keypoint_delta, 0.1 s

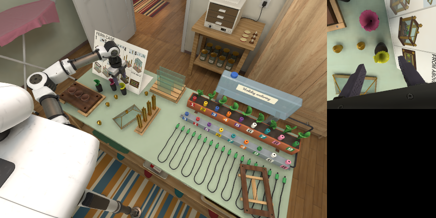R -256 780 742, 0 100 0, 50 0 87, 64. Base. Camera 916, 1 83 56, 100 -1 0

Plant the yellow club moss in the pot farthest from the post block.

R500504500 B500500500
